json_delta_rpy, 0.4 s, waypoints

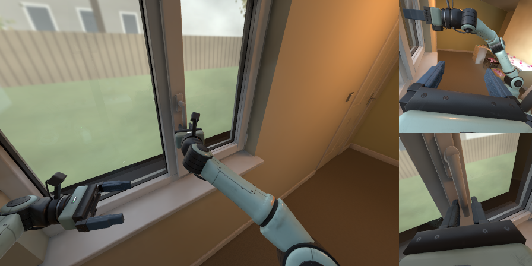R 542 195 1356, 89 44 -10, 45 -90 0, 29. L 245 284 1275, 42 -90 -7, -91 -43 1, 94. Camera 43 20 1643, 84 20 -51, 23 -97 0

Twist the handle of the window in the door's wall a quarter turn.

{"right": {"position": {"x": 6.8, "y": -5.3, "z": 0.7}, "rotation": {"roll": -3.8, "pitch": -3.4, "yaw": -0.3}, "grip": 0.01}, "left": {"position": {"x": 0.0, "y": 0.0, "z": 0.1}}}
